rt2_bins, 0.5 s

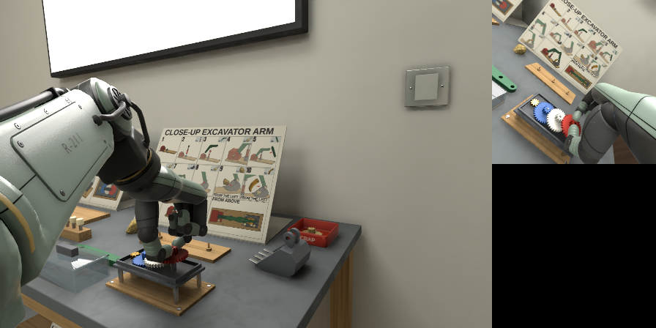R 399 263 68, 8 0 -100, 97 21 7, 1, tips 22 40 128, 25 68 130, 8 54 76, -13 51 68. Base. Camera 117 -130 280, 76 64 -14, 64 -77 -3

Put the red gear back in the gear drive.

0 128 128 124 128 128 128 255 128 127 129 128 129 128 128 128 128 128 128 128 128 128 128
